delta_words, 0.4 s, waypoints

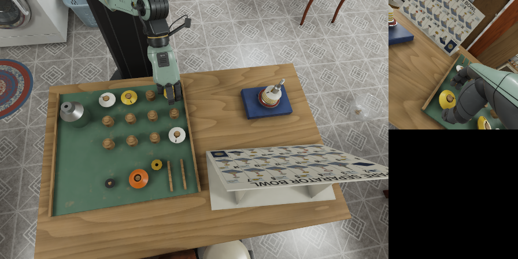R -43 651 398, 0 100 0, 21 0 -98, 67, tips 20 13 149, 31 98 150, 8 99 149, -13 48 80. Base. Camera 707, 6 94 35, 100 -6 0

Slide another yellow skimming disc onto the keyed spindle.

R left 2 down 21 away 2 cw 1 open 1t500499500i500500500m500500500r500500500
